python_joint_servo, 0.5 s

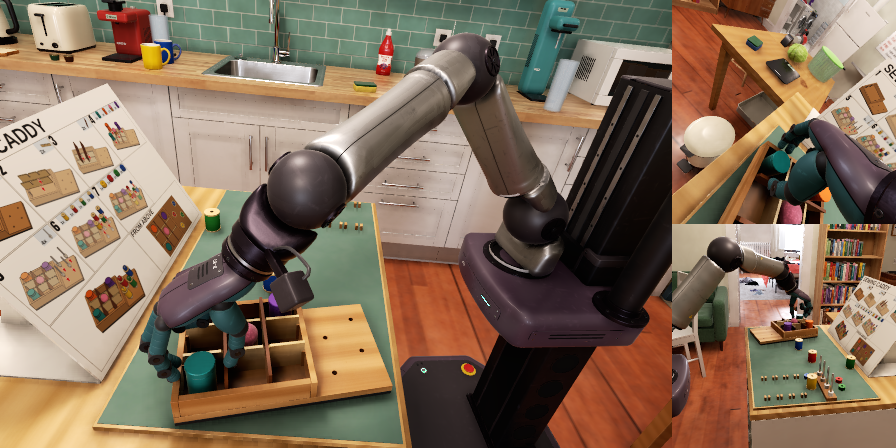R joints -8 43 41 70 -56 50 53, 638 315 930, 0 0 -100, 99 14 0, 46, tips 15 16 124, 24 76 125, 6 76 125, -10 40 62, -21 39 56. Torso joints 546. Base. Camera 551 626 1310, -13 -84 -52, -99 10 10
arm.servo_j([-0.139, 0.742, 0.711, 1.222, -0.980, 0.877, 0.919])
arm.gripper.move(0.046)
arm.move_thumb(0.015, 0.016, 0.124)
arm.move_index(0.024, 0.076, 0.125)
arm.move_middle(0.006, 0.076, 0.125)
arm.move_ring(-0.010, 0.040, 0.062)
arm.move_little(-0.021, 0.039, 0.056)
torso.move(0.546)
base.move(0.000, 0.000, 0.000)

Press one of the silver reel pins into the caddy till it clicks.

arm.servo_j([-0.106, 0.695, 0.743, 1.192, -0.924, 0.932, 0.847])
arm.gripper.move(0.044)
arm.move_middle(0.007, 0.076, 0.125)
arm.move_ring(-0.010, 0.040, 0.066)
arm.move_little(-0.021, 0.038, 0.058)
